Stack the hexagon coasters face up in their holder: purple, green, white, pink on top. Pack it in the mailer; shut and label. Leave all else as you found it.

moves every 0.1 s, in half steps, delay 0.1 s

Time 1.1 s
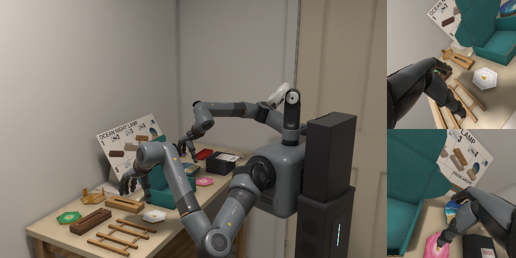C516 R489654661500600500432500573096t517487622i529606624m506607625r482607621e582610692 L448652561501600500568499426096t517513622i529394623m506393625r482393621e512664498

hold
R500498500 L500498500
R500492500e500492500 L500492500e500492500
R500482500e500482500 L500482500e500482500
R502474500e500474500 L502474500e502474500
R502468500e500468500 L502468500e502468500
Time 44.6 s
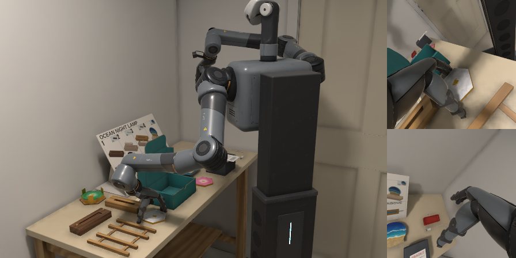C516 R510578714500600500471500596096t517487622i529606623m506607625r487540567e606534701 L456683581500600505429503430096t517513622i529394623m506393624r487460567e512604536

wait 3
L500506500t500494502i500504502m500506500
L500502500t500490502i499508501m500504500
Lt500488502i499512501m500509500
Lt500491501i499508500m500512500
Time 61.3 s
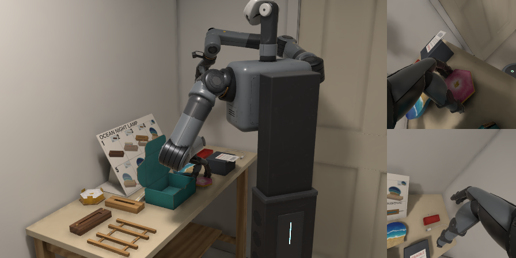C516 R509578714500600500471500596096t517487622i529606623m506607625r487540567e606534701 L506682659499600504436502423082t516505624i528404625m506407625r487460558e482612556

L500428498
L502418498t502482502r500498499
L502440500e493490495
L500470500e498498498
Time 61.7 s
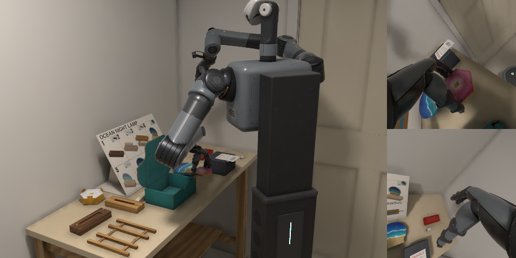C516 R509577714500600500471500596096t517487622i529606623m506607625r487540567e606534701 L506667659499600504436502423082t516505624i528404625m506407625r487458556e479608554

L500482500e498498500
L500484500
L500484500
L500484500
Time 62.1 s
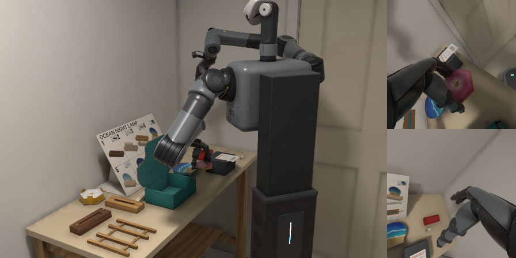C516 R509577714500600500471500596096t517487622i529606623m506607625r487540567e606534701 L506662659499600504436502423082t516505624i528404625m506407625r486457556e478607553

L500482500
L502482500
L502484500
L501484504e526520501
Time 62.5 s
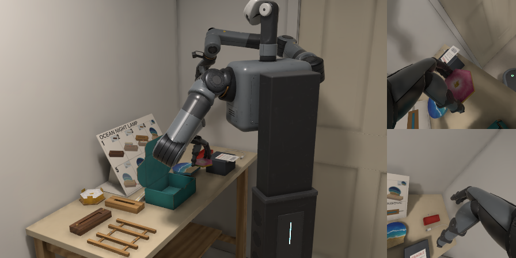C516 R509578714500600500471500596096t517487622i529606623m506607625r487540567e606534701 L506658659499600504436502423082t516505624i528404625m506407625r486457556e477606553

L499482508502500502500e599564504
L498482502e665586517
L494484497498500498500e670572539
L472486520496496499500e590550561
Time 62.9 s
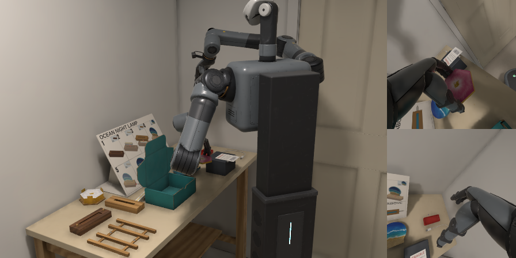C516 R509578714500600500471500596096t517487622i529606623m506607625r487540567e606534701 L506654660498600505436503423082t516504624i528404625m506407625r486457556e497618554

L446488549496492501500e501536572
L423492564498490500500e461528577
L413496563500490500500e455520574
L411492558500488500500
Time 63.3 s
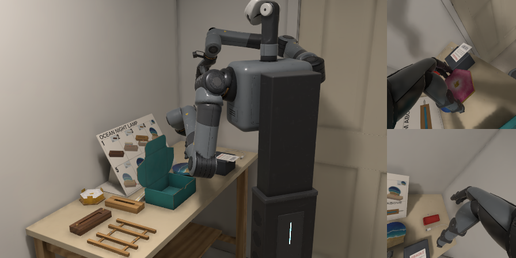C516 R510578714500600500471500596096t517487622i529606623m506607625r487540567e606534701 L495652669499600503440502420082t516504624i528404625m506407625r486457556e504626569

L409484546500486500500
L406474524502486502500
L404468502502486502500
L406464476500486500500
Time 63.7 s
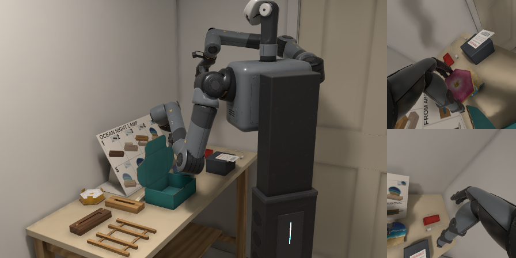C516 R510578714500600500471500596096t517487622i529606623m506607625r487540567e606534701 L475649679499600503448502415082t516504624i528404625m506407625r486457556e494627582

L414458456500488500500e477490493
L424458439500488502500e486490482
L435458430500488502500e487490473
L438460423500490500500e488488469
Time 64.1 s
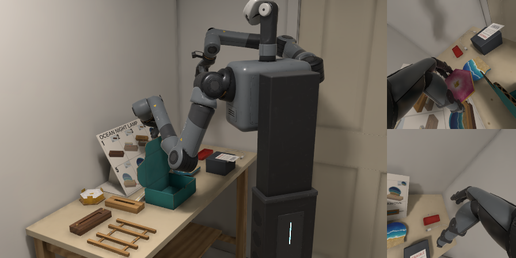C516 R509578714500600500471500596096t517487622i529606624m506607625r487540567e606534701 L455640670498600504456503410082t516504624i528404625m506407625r486457556e488625581

L442464421500490500500e490488469
L443468416498490500500e489484461
L443472414498492500500e483474448
L443476412500492500500e480462434
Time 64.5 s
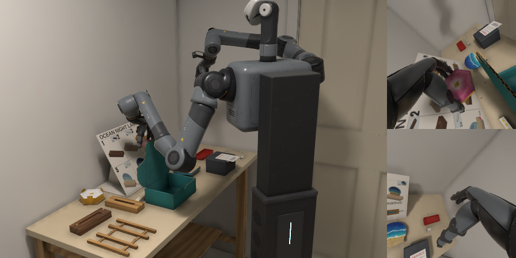C516 R509578714500600500471500596096t517487622i529606623m506607625r487540567e606534701 L442632653498600504464503407082t516504624i528404625m506407625r486457556e486622573

L443482412500490500500e487468443
L441492415498490500500
L437502417498490500500
L432516424500488498500
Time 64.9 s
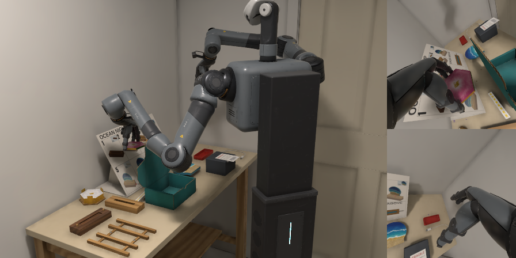C516 R509578714500600500471500596096t517487622i529606623m506607625r487540567e606534701 L429628634497600503470502405082t516504624i528404625m506407625r486457556e483616562

L427530433500488500500
L425546447498488500500
L425560461498488500500
L427570479500488502500
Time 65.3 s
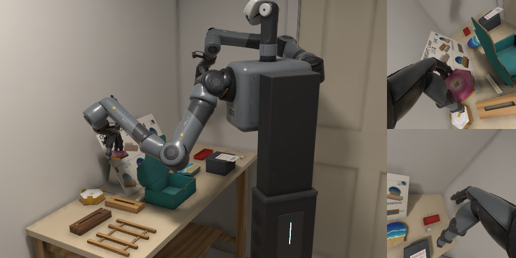C516 R509578714500600500471500596096t517487622i529606623m506607625r487540567e606534701 L413634619498600503479503402082t516504624i528404625m506407625r486457556e481613559

L431578493500490502500
L434584504498492500500
L437582512498494502500
L441582515500496502500
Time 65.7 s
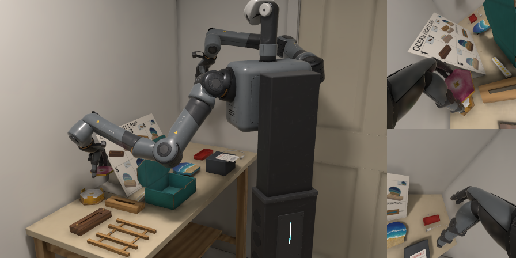C516 R509578714500600500471499596096t517487622i529606623m506607625r487540567e606534701 L397651615498600503487503401082t516504624i528404625m506407625r486457556e475612565

L450574518500498502500
L464554515
L477534511
L491514507t500483502i500510501
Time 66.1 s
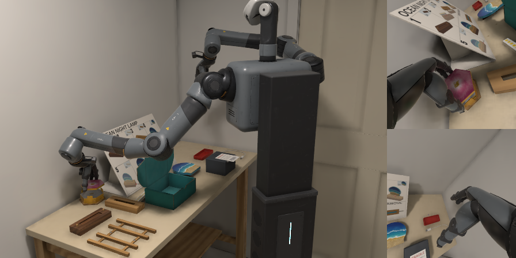C516 R509578714500600500471500596096t517487622i529606623m506607625r487540567e606534701 L386667618498600503489503401082t516504624i528404625m506407625r486457556e466610575

L498504502
hold
hold
hold
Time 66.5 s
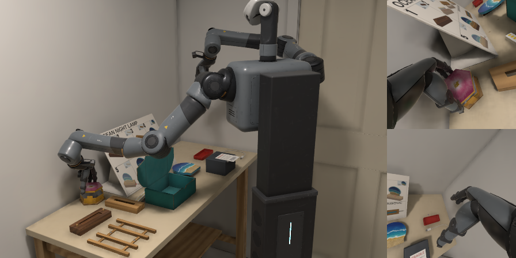C516 R509578714500600500471500596096t517487622i529606623m506607625r487540567e606534701 L385669619497600503489502401082t515505624i528404625m506407625r486457556e465609577

Lt503482502i500509501
L500500502506498501500
L498500500514498500500
L498502500518498502500
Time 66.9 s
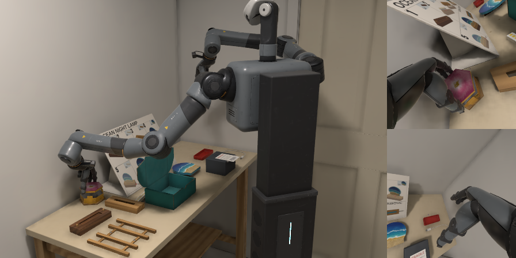C516 R509578714500600500471500596096t517487622i529606623m506607625r487540567e606534701 L385669619497600506489506401082t516505624i528404625m506407625r486457556e465609576

L498504500520498501500
L498506500516498500500
L498504500510500501500
L500506500
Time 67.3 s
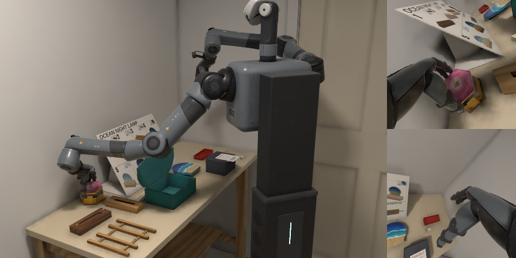C516 R509578714500600500471500596096t517487622i529606623m506607625r487540567e606534701 L384670619496598519491518402082t516505624i528404625m506407625r486457556e465610577

L502508500
L502508498
L501508496
L499506496496500501500
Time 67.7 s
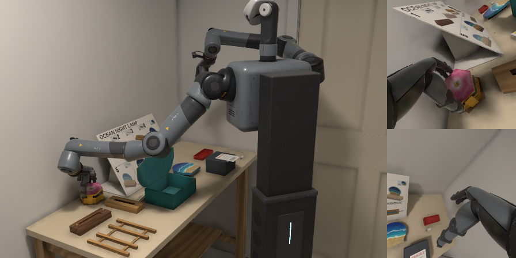C516 R509578714500600500471500596096t517487622i529606623m506607625r487540567e606534701 L384672619496598519490519402082t516505624i528404625m506407625r486457556e465610578

L500506500492500499500
L500508502488500500500
L500508502486500500500
L501508504486500498500
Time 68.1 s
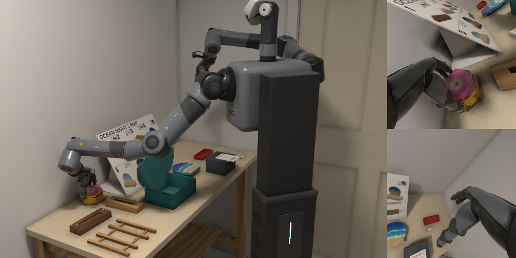C516 R509578714500600500471500596096t517487622i529606623m506607625r487540567e606534701 L384674619496599513490512401082t517504624i528404625m506407625r486457556e465610578

L499506504486498498500
L501506504488500500500
L501504504t501483502i500510501
L500502502498500500500
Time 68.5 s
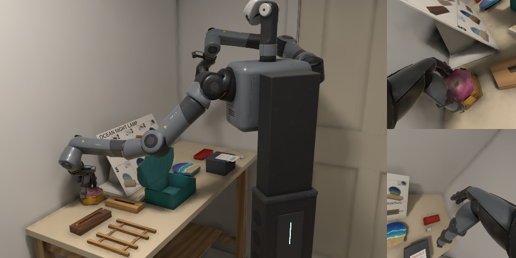C516 R509578714500600500471500596096t517487622i529606623m506607625r487540567e606534701 L384676619497600503490503401082t517504624i528404625m506407625r486457556e464609579

hold
hold
Lt500484502i500509501
Lt500492501i500504501m500503500
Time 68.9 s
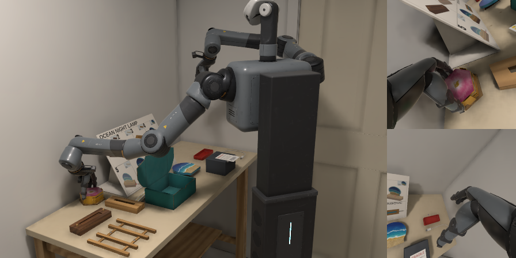C516 R509578714500600500471500596096t517487622i529606623m506607625r487540567e606534701 L384676619497600503491502400082t516505624i528404625m506407625r486457556e464609580

L502498500t501500500i500499500m500499500
L502496500t501501500
L500496500t500501500i500499500m500498500
L500496500t500502500i500498500m500498500
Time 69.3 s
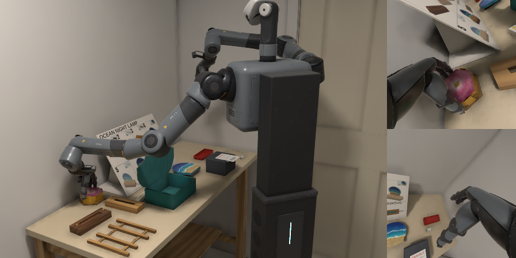C516 R509578714500600500471500596096t517487622i529606623m506607625r487540567e606534701 L384675619497600503491502400086t517506623i528402625m506406625r486457556e464609579

L500494500t500503500i500497500m500496500
L500486500t500506499i501494500m500488500r500502504
L500476500i501494499r500501505
L502462498498494500500r500501505
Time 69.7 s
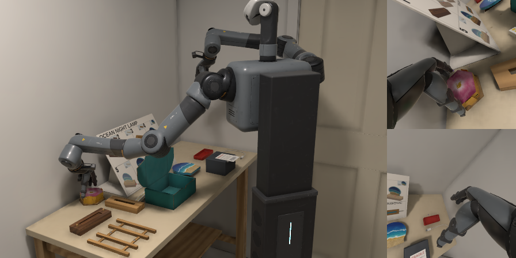C516 R509578714500600500471500596096t517487622i529606623m506607625r487540567e606534701 L384673620497600503490502400096t516511623i529397624m506397625r487458558e464609579

L502456498498484498500r500501506
L504470498498466498500
L504488498496450499500r500501504
L503496496496442497500e551536492
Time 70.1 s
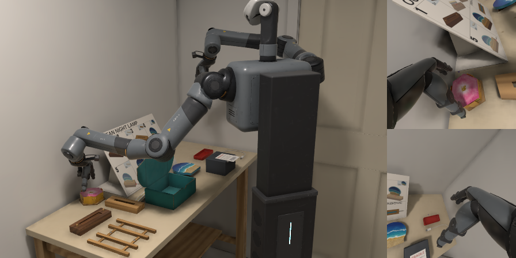C516 R509578714500600500471500596096t517487622i529606623m506607625r487540567e606534701 L384666619497600500510500400096t516513622i529394623m506393625r487459565e468611574

L504496498496440499500
L504496498494440499500
L504496498494440497500
L504496498496442499500
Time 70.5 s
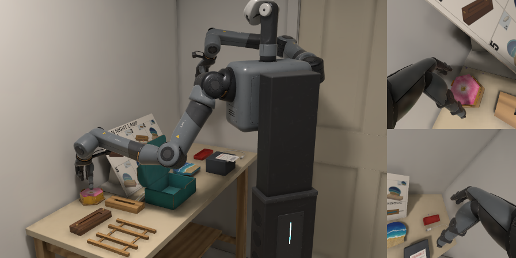C516 R509578714500600500471500596096t517487622i529606623m506607625r487540567e606534701 L385665618500600495552496415096t516513622i529394624m506393625r487460566e479619573

L502498498496444499500
L502498498494444499500
L504496498494450499500
L504498498496464499500
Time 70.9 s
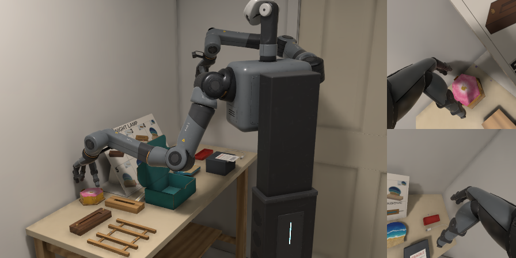C516 R509578714500600500471500596096t517487622i529606623m506607625r487540567e606534701 L386664618503600493583493444096t516513622i529394624m506393625r487460566e486624578

L502498500498476498500
L502498500498488498500
hold
L500500500500500500500
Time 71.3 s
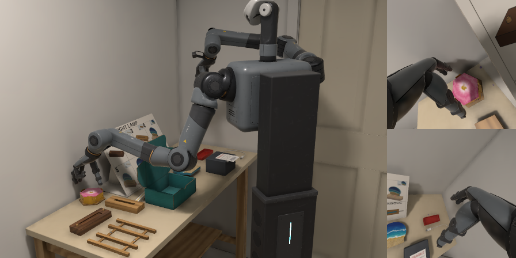C516 R509578714500600500471500596096t517487622i529606623m506607625r487540567e606534701 L386664617506600492590491458096t516513622i529394624m506393625r487460566e488625581

hold
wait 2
L500502500
L500514502
L501528504
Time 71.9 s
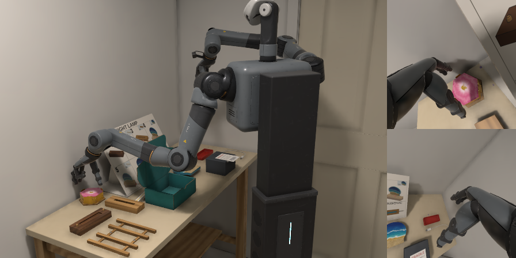C516 R509578714500600500471500596096t517487622i529606623m506607625r487540567e606534701 L386664617506600492590492458096t516513622i529394624m506393625r487460566e488625581

L502538504500502500500
L502542504
L502542504
L500536502
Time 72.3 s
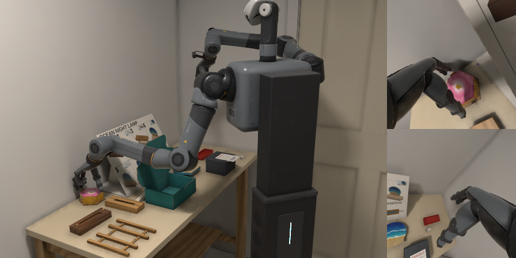C516 R509578714500600500471500596096t517487622i529606623m506607625r487540567e606534701 L386673618506600492590491457096t516513622i529394624m506393625r487460566e489626582

L500530500
L500526500
L502516500
hold
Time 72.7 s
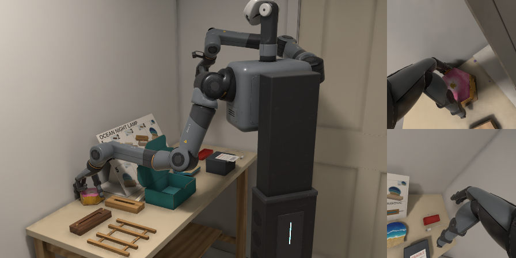C516 R509578714500600500471500596096t517487622i529606623m506607625r487540567e606534701 L386679618506600492590491457096t516513622i529394623m506393625r487460566e489626583

hold
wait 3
Lt500497501
Lt500488502i499506502m500506500
Lt500483502i499511502m500512500
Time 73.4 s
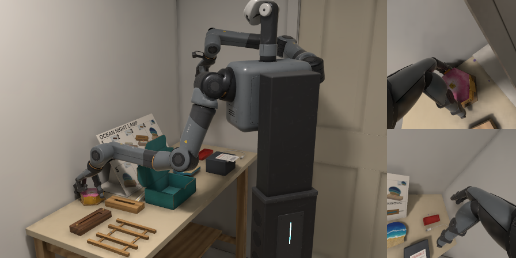C516 R509578714500600500471500596096t517487622i529606623m506607625r487540567e606534701 L387679618506600492590492457096t516512622i529394623m506393625r487460566e489626583

Lt500489501i500502501m500512500
Lt500501500i500497499m500512500
Lt501493501i500506501m500500501
Lt501479502i499516504m500502500r500500497
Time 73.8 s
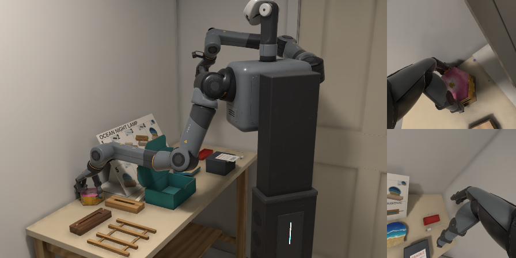C516 R509578714500600500471500596096t517487622i529606623m506607625r487540567e606534701 L387679618506600492590492457089t516505623i529394623m506405625r487460566e489626583

Lt502465501i499518503m500506500
Lt502464501i499516503m500511499r500500497
Lt503465501r500500497
Lt504465501m500507500r500500497
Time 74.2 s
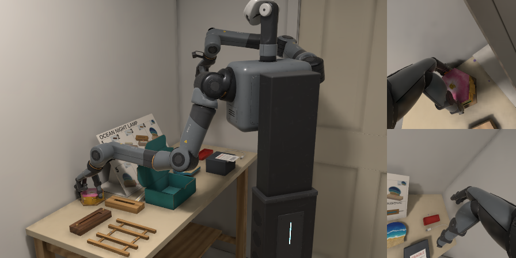C516 R509578714500600500471500596096t517487622i529606623m506607625r487540567e606534701 L387679618505600492590492457086t515506623i529399625m506408625r487460563e489626583

Lt505465501r500500497
hold
Lr500499497
L500496500e503502508
